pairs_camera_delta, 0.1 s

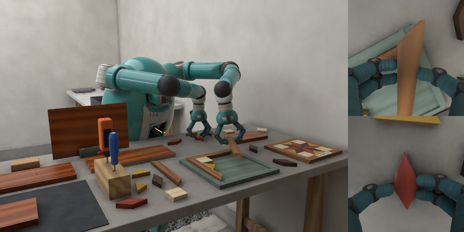R 130 111 1480, 2 98 20, 88 -11 46, 29, tips 0 -25 130, 12 21 131, -12 21 131. L 242 116 1213, 18 96 20, 98 -17 -6, 23, tips 0 22 129, 12 -18 130, -12 -18 130. Base. Camera 432, -1 -98 -21

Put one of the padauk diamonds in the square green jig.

R: position x=-1 y=-8 z=-2 rotation rx=+0.0 ry=+0.0 rz=-0.1 grip=-15 thumb thumb_x=+0 thumb_y=+10 thumb_z=-4 index index_x=+0 index_y=-8 index_z=-3 middle middle_x=+0 middle_y=-9 middle_z=-3 | L: position x=+2 y=+3 z=-6 rotation rx=-0.1 ry=-6.5 rz=-1.4 grip=-15 thumb thumb_x=+0 thumb_y=-11 thumb_z=-4 index index_x=+0 index_y=+11 index_z=-5 middle middle_x=+0 middle_y=+12 middle_z=-7 | base forward=+0 left=+0 turn_left=+0.0
